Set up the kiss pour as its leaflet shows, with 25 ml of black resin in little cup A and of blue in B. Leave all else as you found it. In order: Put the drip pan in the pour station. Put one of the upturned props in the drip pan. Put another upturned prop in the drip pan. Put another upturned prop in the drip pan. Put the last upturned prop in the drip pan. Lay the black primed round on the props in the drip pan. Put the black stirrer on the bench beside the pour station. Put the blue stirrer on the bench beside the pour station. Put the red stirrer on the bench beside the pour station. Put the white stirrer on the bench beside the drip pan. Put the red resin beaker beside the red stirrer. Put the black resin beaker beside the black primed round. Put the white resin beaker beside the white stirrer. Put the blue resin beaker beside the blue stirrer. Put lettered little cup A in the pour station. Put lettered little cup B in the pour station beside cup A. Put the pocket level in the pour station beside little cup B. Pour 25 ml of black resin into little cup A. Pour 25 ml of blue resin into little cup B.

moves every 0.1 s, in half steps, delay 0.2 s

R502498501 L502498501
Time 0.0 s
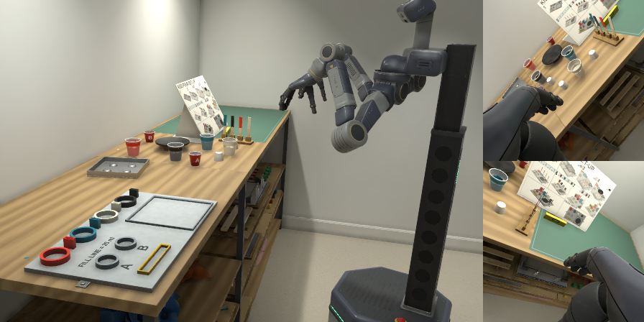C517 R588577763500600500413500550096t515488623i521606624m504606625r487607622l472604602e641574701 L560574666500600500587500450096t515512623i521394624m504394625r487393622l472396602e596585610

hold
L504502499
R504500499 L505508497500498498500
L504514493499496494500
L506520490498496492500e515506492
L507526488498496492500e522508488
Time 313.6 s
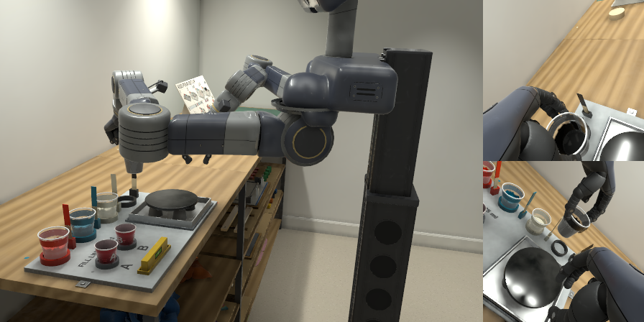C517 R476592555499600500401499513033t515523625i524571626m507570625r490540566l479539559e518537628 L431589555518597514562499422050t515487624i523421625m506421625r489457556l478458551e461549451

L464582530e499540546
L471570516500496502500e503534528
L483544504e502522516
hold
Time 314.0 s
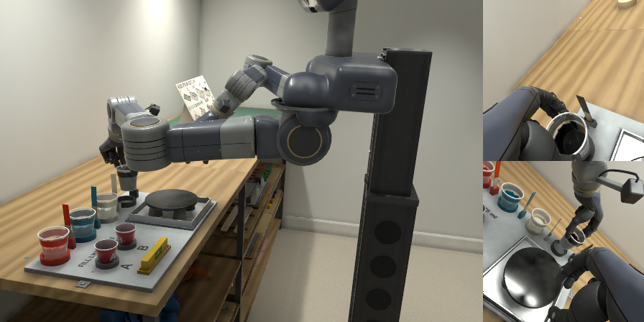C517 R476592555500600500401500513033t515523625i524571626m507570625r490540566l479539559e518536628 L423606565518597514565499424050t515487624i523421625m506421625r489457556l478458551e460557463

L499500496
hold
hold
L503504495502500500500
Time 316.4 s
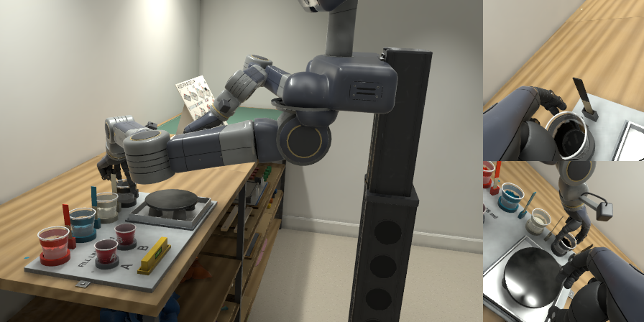C517 R476592555500600500401500513033t515523625i524571626m507570625r490540566l479539559e518536628 L422617564517597515566500425083t515503624i524404625m506404625r490459562l478460555e461564464

Lr500500502
Lr500500502l501500502
Lr500500502
hold
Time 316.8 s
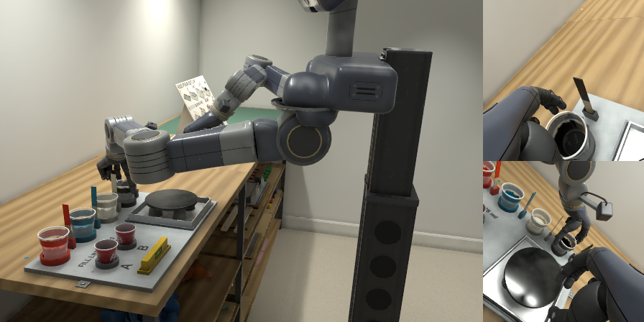C517 R476592555500600500401500513033t515523625i524571626m507570625r490540566l479539559e518536628 L422617564517597515566500425084t515503624i524404625m506404625r490459564l478460557e461564464

Lr500501501
Ll500501501
L502496500
L501474498
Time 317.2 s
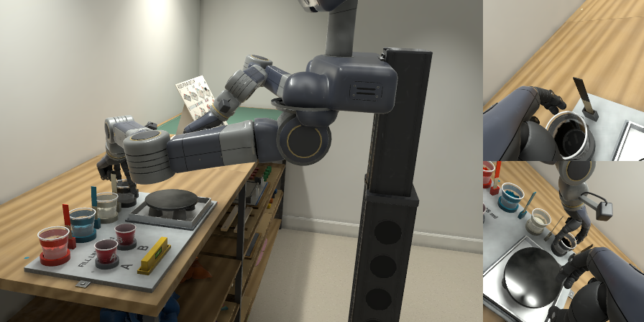C517 R476592555500600500401500513033t515523625i524571626m507570625r490540566l479539559e518536628 L422617564517597515566500425084t515503624i524404625m506404625r490460566l478460559e461564464

L500444494
L497428470e496464476
L489428441e499468455
L482442418e506480435
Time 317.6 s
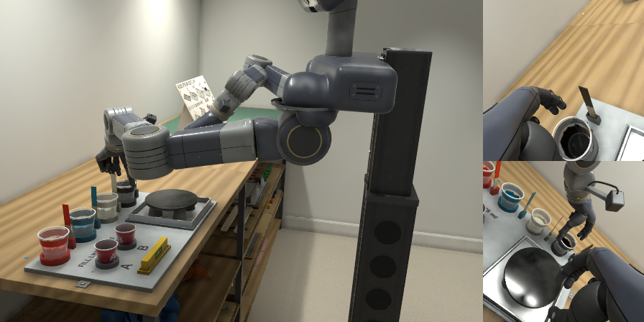C517 R476592555500600500401500513033t515523625i524571626m507570625r490540566l479539559e518536628 L421609563517597515566500424084t515503624i524404625m506404625r490460566l478461559e460562464

L481460406501502498500e510490432
L479474400e516502430
L479482398e518506434
L479492398e523508435
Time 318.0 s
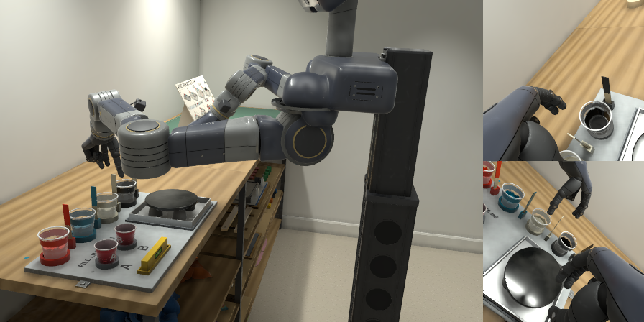C517 R476592554500600500401500513033t515523625i524571626m507570625r490540566l479539559e518536628 L416597542518597516565501424084t515503624i524404625m506404625r490460566l478461559e462556446

L479498398e523512443
L477508401e523518451
L478520404e524522457
L483532424e521524468
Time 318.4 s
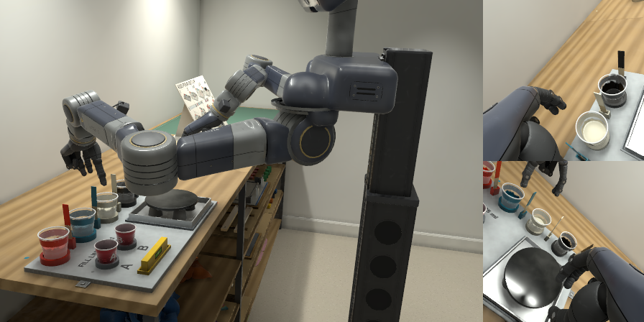C517 R476592554499600500401500513033t515523625i524571626m507570625r490540566l479539559e518537628 L411597520518597516565500424084t515503624i524404625m506404625r490460566l478461559e468559432

L492540451
L498532476
hold
hold
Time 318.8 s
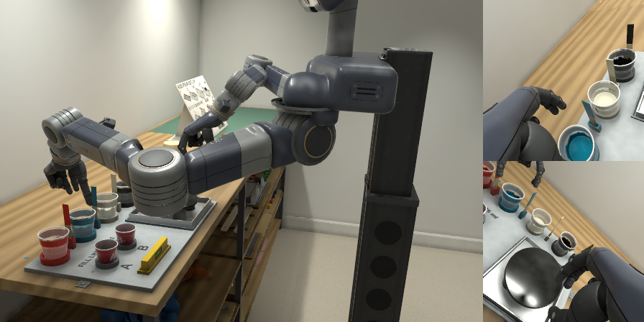C517 R476592554500600500401500513033t515523625i524571626m507570625r490540566l479539559e518536628 L408604508518597516565500424084t515503624i524404625m506404625r490460566l478461559e471563427

L502498501500500500500
Lt500497500i500502500m500502500
L502516501t500494500i500505500m500505500
L503540503
